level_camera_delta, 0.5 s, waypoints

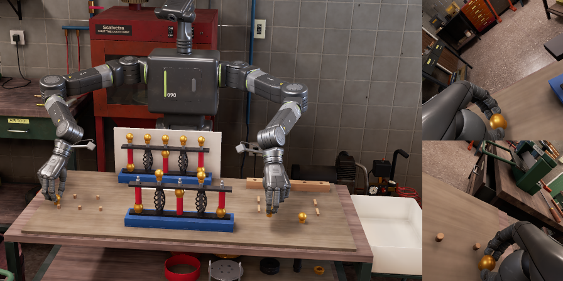R -499 834 1641, -2 100 -5, -41 -5 -91, 19, tips 15 27 124, 24 61 125, 6 61 125, -10 42 56, -22 42 51. L 205 795 1519, 1 100 -4, -11 4 99, 19, tips 15 -28 124, 24 -63 125, 7 -62 125, -10 -42 56, -22 -42 51. Base. Camera 1755, 1 35 94, 100 -3 0

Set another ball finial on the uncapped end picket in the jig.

R500500500500500500485t501512497i499494498m500494497r500500500l500500500 L423396497500500500485t502488497i499507498m500505498r500499499l500500500 B500500500
